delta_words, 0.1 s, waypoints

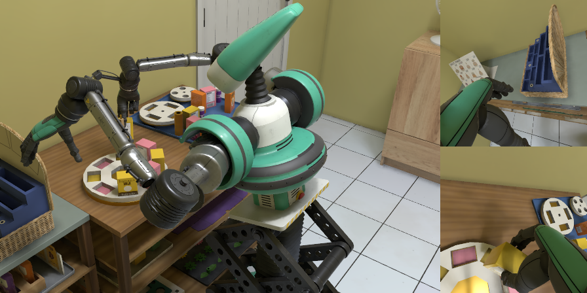R -321 827 1526, -2 95 -31, -23 30 93, 39, tips 15 20 124, 24 74 125, 6 74 125, -10 43 56, -22 41 51. L -399 666 1039, 1 100 -1, 100 -1 -2, 96, tips 15 12 123, 21 -106 124, 4 -106 125, -13 -107 122, -28 -104 102. Base. Camera 1753, 1 52 86, 100 -2 0

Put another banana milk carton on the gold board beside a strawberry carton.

R left 3 down 52 tipleft 1 close 14t501516497i498491498m500492498r500499500l500500500 L right 1 up 1 away 1 tipaway 0 B500500500
